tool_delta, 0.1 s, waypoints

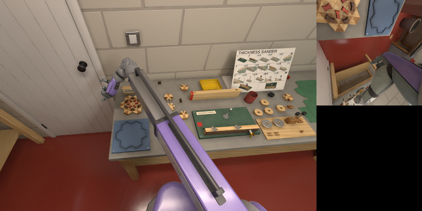R -321 619 577, -92 32 21, 6 65 -76, 65, tips 15 -10 122, 16 104 118, 6 36 87, -8 31 78, -18 32 71. Base. Camera 825, 0 80 60, 100 0 0

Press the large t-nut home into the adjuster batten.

R500501499500500499499t500500500i500500500m500500500r500500499l500500500
